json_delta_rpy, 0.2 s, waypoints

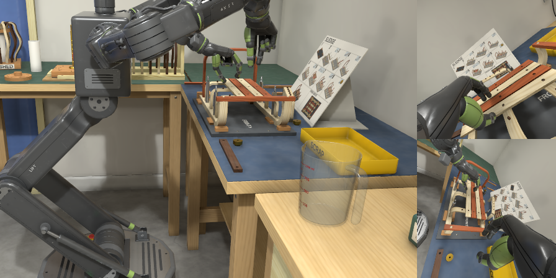R 435 -313 1081, 0 0 -100, 49 87 0, 36, tips 15 21 124, 24 73 125, 6 73 125, -10 40 66, -21 39 60. L 443 4 977, 36 -1 -93, -93 0 -36, 32, tips 15 -22 125, 24 -69 125, 7 -70 126, -10 -42 57, -22 -41 52. Base. Camera 120 -1477 1264, 16 93 -33, 99 -16 4

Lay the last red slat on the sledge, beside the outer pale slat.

{"right": {"position": {"x": -0.5, "y": -0.3, "z": 0.4}, "rotation": {"roll": 0.0, "pitch": -0.1, "yaw": 0.0}, "thumb": {"thumb_x": 0.1, "thumb_y": 0.1, "thumb_z": 0.0}, "index": {"index_x": 0.0, "index_y": 0.5, "index_z": 0.0}, "middle": {"middle_x": 0.0, "middle_y": 0.5, "middle_z": 0.0}, "little": {"little_x": 0.2, "little_y": 0.0, "little_z": 0.1}}, "left": {"position": {"x": 1.6, "y": 19.7, "z": 42.0}, "rotation": {"roll": 0.3, "pitch": 0.7, "yaw": -4.0}, "grip": 0.38, "thumb": {"thumb_x": 0.0, "thumb_y": 1.0, "thumb_z": 0.0}, "index": {"index_x": -1.0, "index_y": -3.0, "index_z": 0.0}, "middle": {"middle_x": -0.1, "middle_y": -3.1, "middle_z": 0.0}, "ring": {"ring_x": 0.0, "ring_y": 1.0, "ring_z": 7.0}, "little": {"little_x": 1.1, "little_y": 1.7, "little_z": 5.7}}, "base": {"forward": 0.1, "left": 0.0, "turn_left": 0.0}}
